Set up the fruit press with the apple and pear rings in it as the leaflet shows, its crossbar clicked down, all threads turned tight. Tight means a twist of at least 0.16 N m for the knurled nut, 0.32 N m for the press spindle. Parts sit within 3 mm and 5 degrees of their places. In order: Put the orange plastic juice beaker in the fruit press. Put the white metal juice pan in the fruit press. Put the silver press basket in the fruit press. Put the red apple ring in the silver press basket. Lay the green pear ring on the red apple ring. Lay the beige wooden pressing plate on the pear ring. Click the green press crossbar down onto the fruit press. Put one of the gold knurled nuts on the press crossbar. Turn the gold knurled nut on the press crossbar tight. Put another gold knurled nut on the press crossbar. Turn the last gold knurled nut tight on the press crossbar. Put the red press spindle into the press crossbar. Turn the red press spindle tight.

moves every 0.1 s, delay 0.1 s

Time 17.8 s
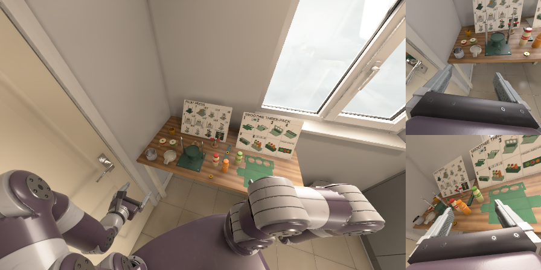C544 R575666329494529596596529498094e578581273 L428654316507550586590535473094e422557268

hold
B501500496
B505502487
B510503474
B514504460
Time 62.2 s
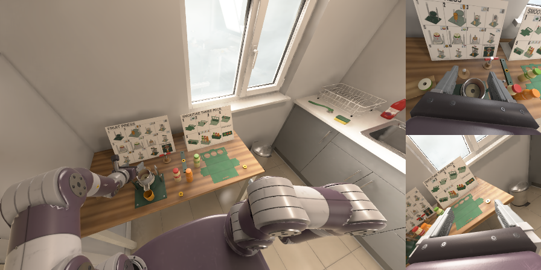C544 R574665329493529596596530498094e577579273 L406659353496559581600501505068e427566275

L436498499500499500500
L437506498
L442515497
L454532497
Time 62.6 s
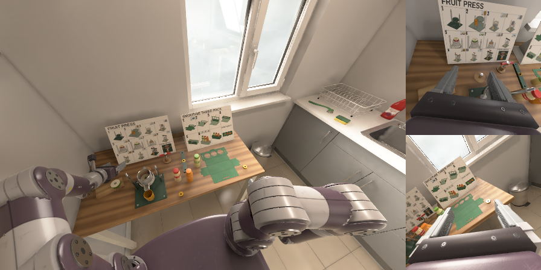C544 R575665328493529596596529498094e578579272 L382659352496559581600500505068e414568276

L464548498
L472557499501500500500
L474560499
L475560498500500501500
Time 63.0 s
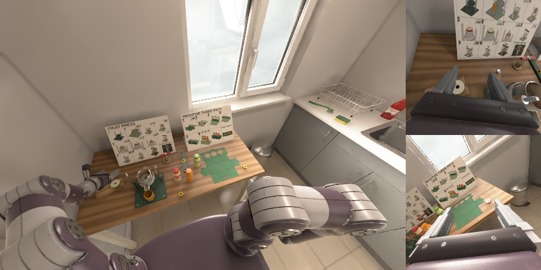C544 R575665328493529595596529498094e578579272 L367679352497559581600499504068e399585281

L477559497
L482547498
L489533498
L495516499
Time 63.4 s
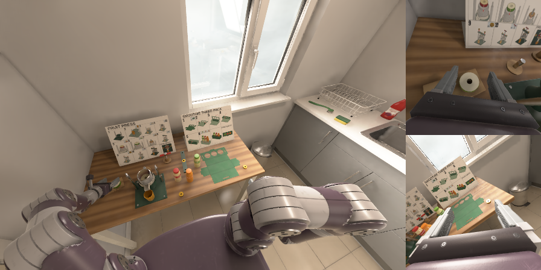C544 R575665328494529595596529498094e578579272 L359701351497559581600499504068e391607282

hold
hold
L501499500500500500500
hold
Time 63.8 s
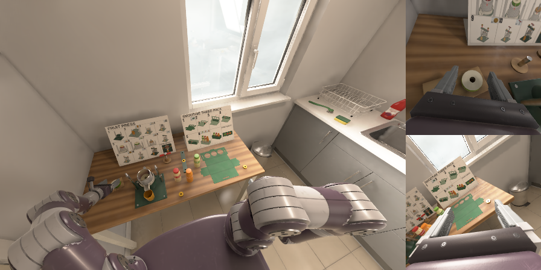C544 R575665328494529595596529498094e578579273 L358704351497559581600500504068e389612282

hold
L501503503500500500504
L502507506
L502512506
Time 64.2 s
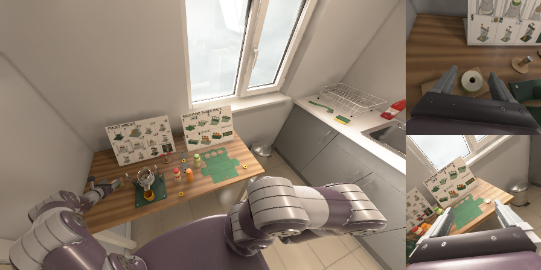C544 R575665329494529596596529498094e578579273 L358705352497559581600500504072e390613283

L501515504501500501500
L501514501
L500510499
L500505499
